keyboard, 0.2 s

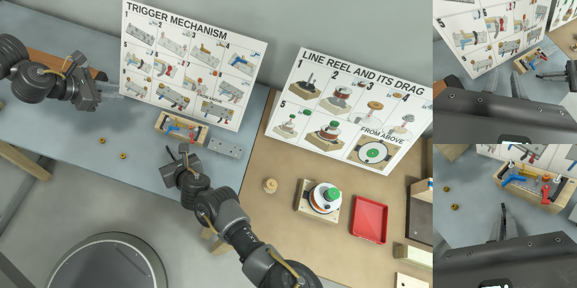R -61 823 321, -35 64 68, 89 0 46, 7. L -217 697 458, 68 64 35, 46 0 -89, 26. Base. Camera 843, 8 91 41, 100 -9 0

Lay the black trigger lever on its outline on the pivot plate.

R> z16
